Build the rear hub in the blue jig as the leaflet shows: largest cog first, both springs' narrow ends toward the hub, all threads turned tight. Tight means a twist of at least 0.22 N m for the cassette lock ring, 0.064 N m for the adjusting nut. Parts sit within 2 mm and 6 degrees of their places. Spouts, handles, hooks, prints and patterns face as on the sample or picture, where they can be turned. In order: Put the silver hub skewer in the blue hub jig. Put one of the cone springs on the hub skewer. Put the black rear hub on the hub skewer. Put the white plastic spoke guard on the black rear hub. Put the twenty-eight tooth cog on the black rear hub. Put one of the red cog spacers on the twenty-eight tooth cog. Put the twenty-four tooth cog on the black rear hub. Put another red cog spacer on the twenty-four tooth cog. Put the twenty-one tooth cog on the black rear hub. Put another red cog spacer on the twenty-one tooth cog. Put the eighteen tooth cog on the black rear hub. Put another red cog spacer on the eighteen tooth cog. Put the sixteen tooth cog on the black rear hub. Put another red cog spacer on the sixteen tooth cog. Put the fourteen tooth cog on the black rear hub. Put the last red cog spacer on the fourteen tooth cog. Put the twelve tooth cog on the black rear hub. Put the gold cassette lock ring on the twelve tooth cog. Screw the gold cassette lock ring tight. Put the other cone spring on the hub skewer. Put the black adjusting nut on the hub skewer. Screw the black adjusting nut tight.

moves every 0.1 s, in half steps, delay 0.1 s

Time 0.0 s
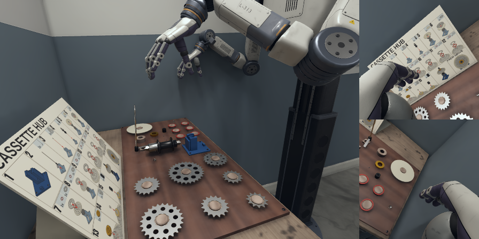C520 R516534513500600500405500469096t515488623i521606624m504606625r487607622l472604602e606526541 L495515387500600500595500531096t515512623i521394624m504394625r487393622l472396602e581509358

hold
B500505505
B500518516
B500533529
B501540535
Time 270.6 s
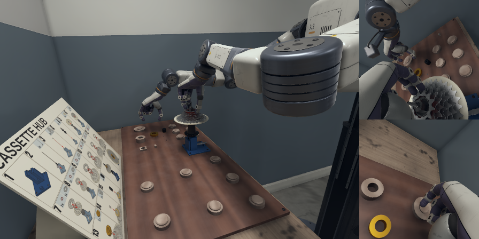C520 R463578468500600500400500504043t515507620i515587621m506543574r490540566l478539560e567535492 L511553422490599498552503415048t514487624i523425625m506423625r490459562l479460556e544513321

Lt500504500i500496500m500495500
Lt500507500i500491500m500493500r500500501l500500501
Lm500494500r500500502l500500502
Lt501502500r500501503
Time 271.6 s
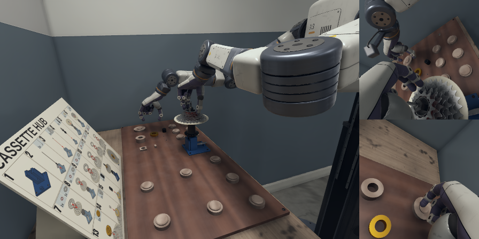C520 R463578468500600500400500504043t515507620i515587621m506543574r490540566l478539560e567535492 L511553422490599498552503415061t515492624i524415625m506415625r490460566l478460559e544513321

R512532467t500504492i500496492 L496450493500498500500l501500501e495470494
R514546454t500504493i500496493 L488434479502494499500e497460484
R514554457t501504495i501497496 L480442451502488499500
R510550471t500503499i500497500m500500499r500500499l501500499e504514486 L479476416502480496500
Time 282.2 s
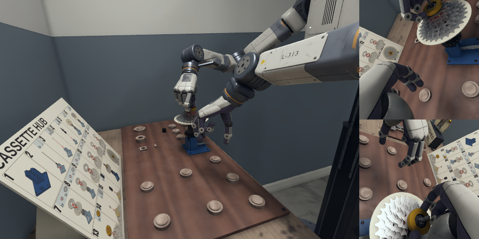C520 R509555422501600500459501409020t518523606i517570608m506545563r490543557l478541551e576520496 L524564378500600500584500446061t515492624i524415625m506415625r490460566l479461560e573496289

R501500502498602501500e540544482
R501500502500602500500
R502500499500604500500
R500500500501604502500
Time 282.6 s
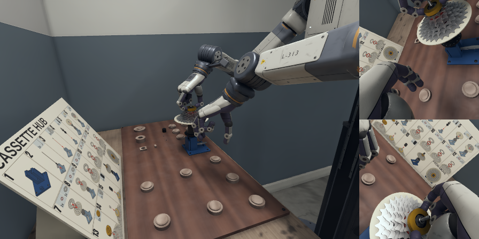C520 R510555422500600499410500457020t517523606i517570608m506545563r490543556l478541551e584528494 L524564378500600500584500446061t515492624i524415625m506415625r490460566l479461560e573496289

R503500500500604500500
R503500500502604499500
R503502500502602499500
R502502499502588499500e484498415
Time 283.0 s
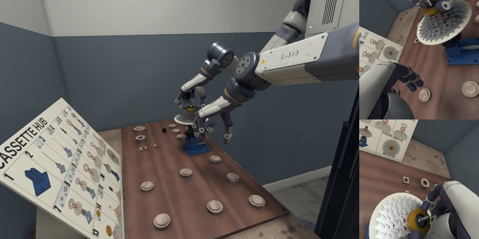C520 R510555422500600499404500527020t517523606i517570608m506545563r490543556l478541551e586535478 L524564378500600500584500446061t515492624i524415625m506415625r490460566l479461560e573496289

R502502499502570499500e472484448
R500500500502540499500
R500498500502516499500
hold
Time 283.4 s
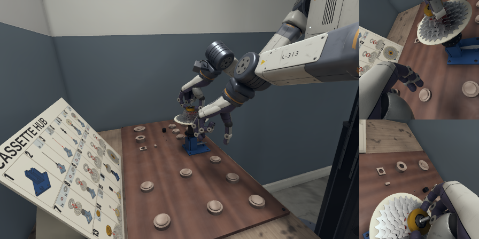C520 R510555422500600499423500563020t517523606i517570608m506545563r490543556l478541551e583534466 L524564378500600500584500446061t515492624i524415625m506415625r490460566l479461560e573496289

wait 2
Rt500502499i500496499
Rt500500499i500499500
Rt500498500i500502500
R500500500500496500500t499495500i500504500
R500500500500476500500t498493500i499507499m500499503r500499502l500500501
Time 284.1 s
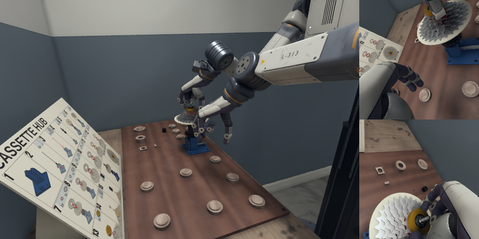C520 R510555422500600499423500564021t517522606i517571609m506545563r490543556l478541551e582533465 L524564378500600500584500446061t515492624i524415625m506415625r490460566l479461560e573496289

R500500503500450500500t499495500i499506499m500500506r500499504l501497503e504500554
R500498503500424500500t500498500i499503499m500499507l501498505
R500496503500406500500m500500506r500499506l501499503
R498496501500396500500m500500505r500499505l500500502e504480598
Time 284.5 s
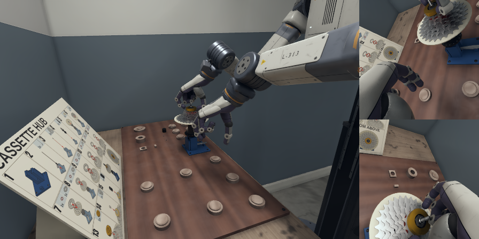C520 R510555422500600500407500538030t516516607i516578607m506544569r490542559l478539554e583533474 L524564378500600500584500446061t515492624i524415625m506415625r490460566l479461560e573496289

R498498501500394500500r500499505l500500502
R497498500497394500500m500500502r500500502
R497498500497396500500r500500502l501500502
R497498500497396500500l501500502
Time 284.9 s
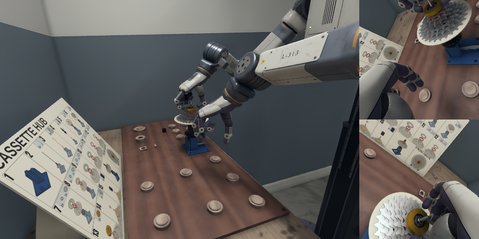C520 R510554422500600501406501466029t516516607i516578607m506544574r490541565l478539557e583528492 L524564378500600500584500446061t515492624i524415625m506415625r490460566l479461560e573496289

R499500498499396498500
R497500497497396500500l500500502
R496500498497398500500l500500501
R497500497497396500500
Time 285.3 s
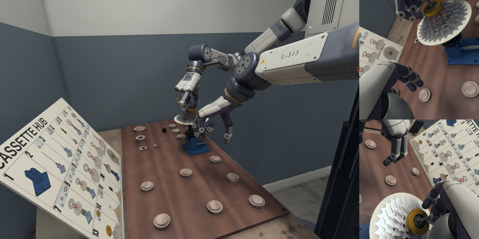C520 R510554422500600501451501413029t516516607i516578607m506544574r490541566l479539559e577519499 L524564378500600500584500446061t515492624i524415625m506415625r490460566l479461560e573496289

R500500497500396500500
R500502497500394500500
R500502497500398500500
R500502497500412500500
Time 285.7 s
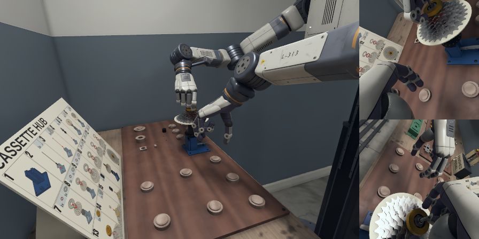C520 R510555421500600501521501402029t516516607i516578607m506544574r490541566l479539560e567511491 L524564378500600500584500446061t515492624i524415625m506415625r490460566l479461560e573496289

R502502499500428500500
R500502500500458500500
hold
hold
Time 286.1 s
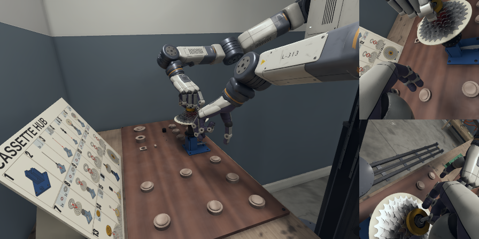C520 R510555421500600500565500424029t516516607i516578607m506544574r490541566l479539560e559504478 L524564378500600500584500446061t515492624i524415625m506415625r490460566l479461560e573496289

hold
Rt501505499i501495500
R500500500
Rt501505500i501495500
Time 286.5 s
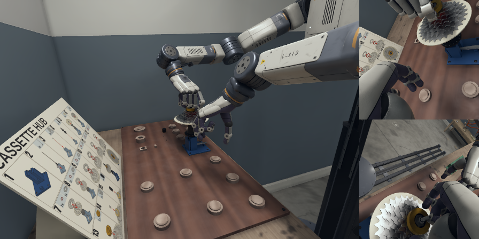C520 R510555421500600500566500425028t516517607i516577607m506544574r490541566l479539560e559504478 L524564378500600500584500446061t515492624i524415625m506415625r490460566l479461560e573496289

R500500500500504500500i500495500
R500500500500524500500t500502500i500495500
R500500500500550500500t500498500i500499500
R500500503500576500500t500501499i500498499m500500499r500500499l500500499
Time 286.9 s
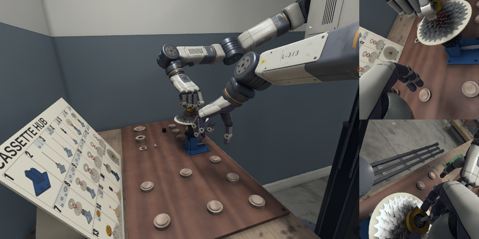C520 R510555421500600500561500421021t517521607i517571608m506544574r490541566l479539560e560505479 L524564378500600500584500446061t515492624i524415625m506415625r490460566l479461560e573496289

R498500504500594500500t500504499i500496498m500500497r500500497l501500497
R498500504500604500500t501505499i501495498
R500500503498606501500t501505499i501493498m500500497r500500497l501501497
R501500502498604501500t501506499m500500497r500500497l501501497
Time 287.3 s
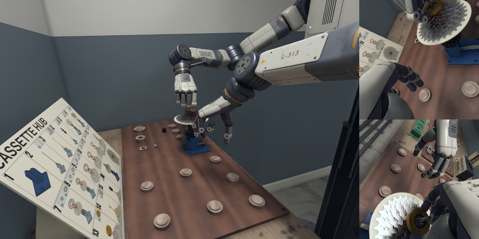C520 R509555421500600501505501400021t516522606i517571607m506544571r490540564l479539557e569513493 L524564378500600500584500446061t515492624i524415625m506415625r490460566l479461560e573496289

R501500502498600501500m500500497r500500497
R501500502500602500500m500500497r500500497l500500498
R501500502500602500500m500500497r500500497l500500498
R501500502500602500500
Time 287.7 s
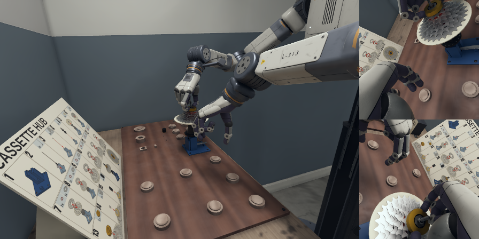C520 R510555422500600501439501421020t517522606i517571608m506544568r490540561l479540554e579520500 L524564378500600500584500446061t515492624i524415625m506415625r490460566l479461560e573496289

R501500502498604501500m500500497r500501497l500501498
R503500500500606500500
R502500499500608500500
R502500499500608500500m500501498r499501499l500501499e494524406
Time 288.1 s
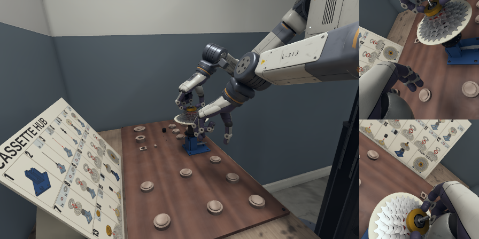C520 R510555422500600499402500480020t517522607i517571608m506544564r490541557l479541552e583529491 L524564378500600500584500446061t515492624i524415625m506415625r490460566l479461560e573496289

R502500499502606499500
R502500499502592499500
R503500497502570499500r500501499
R502500499502540499500
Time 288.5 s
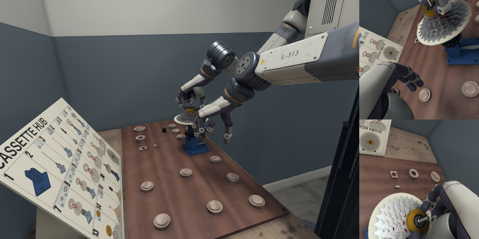C520 R510555422500600499413500549021t517522607i517571608m506545563r490542556l478542551e582532472 L524564378500600500584500446061t515492624i524415625m506415625r490460566l479461560e573496289

R502500499502518499500
hold
hold
hold
